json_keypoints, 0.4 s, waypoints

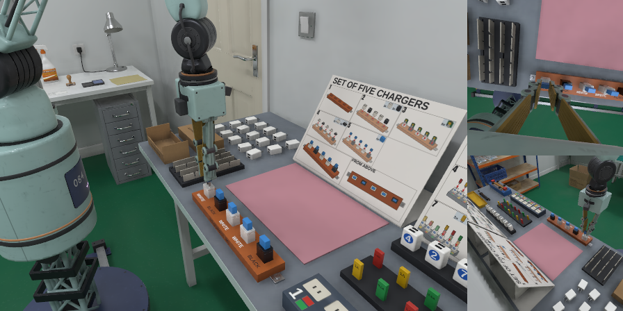R 527 -104 98, 0 1 -100, 42 -91 -1, 21. Base. Camera 573 -895 536, 3 89 -45, 100 -6 -5
{"arm": {"points": [527.3, -104.8, 217.7, 518.1, -85.5, 97.8, 535.3, -122.8, 97.5]}, "base": [0.0, 0.0, 0.000]}

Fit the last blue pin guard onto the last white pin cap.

{"arm": {"points": [527.3, -104.5, 213.0, 522.7, -94.6, 93.1, 531.2, -113.0, 92.9]}}
